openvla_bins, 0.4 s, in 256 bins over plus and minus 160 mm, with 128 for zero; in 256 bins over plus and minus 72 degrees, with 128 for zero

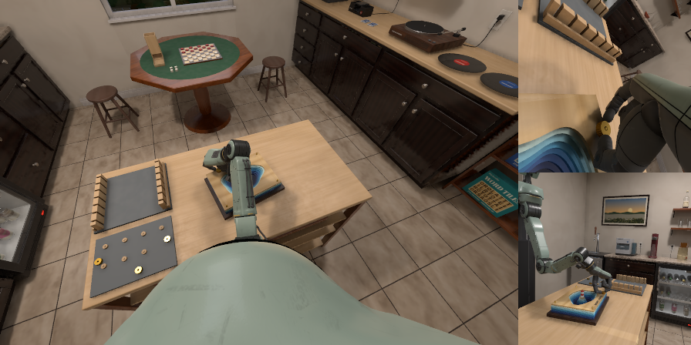R -188 -13 919, 4 35 93, -96 -26 14, 10, tips 18 36 129, 26 75 131, 8 54 76, -14 52 67. Base. Camera 796, 0 -59 -80

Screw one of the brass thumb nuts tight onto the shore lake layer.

128 127 127 134 115 109 43 130 123 128 126 134 127 128 128 134 129 126 134 128 128 128
